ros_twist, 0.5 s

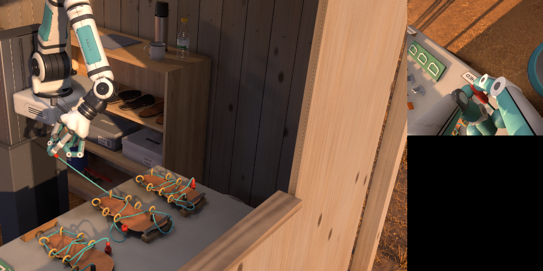R 344 -277 240, -36 -59 -72, 38 61 -69, 37, tips 0 25 107, 9 -2 147, 16 22 108, -16 22 108, -10 -2 148. Base. Camera 1419 -1240 975, -44 79 -43, 85 51 7

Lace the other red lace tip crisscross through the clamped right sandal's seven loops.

twist: {linear: {x: -0.031, y: -0.070, z: 0.124}, angular: {x: -0.08, y: 0.04, z: 0.04}}
gripper: {position: 0.037}
thumb: {thumb_x: 0.000, thumb_y: 0.000, thumb_z: 0.000}
index: {index_x: 0.000, index_y: 0.000, index_z: 0.000}
middle: {middle_x: 0.000, middle_y: 0.000, middle_z: 0.000}
ring: {ring_x: 0.000, ring_y: 0.000, ring_z: 0.000}
little: {little_x: 0.000, little_y: 0.000, little_z: 0.000}
cmd_vel: {linear: {x: 0.000, y: 0.000}, angular: {z: 0.000}}
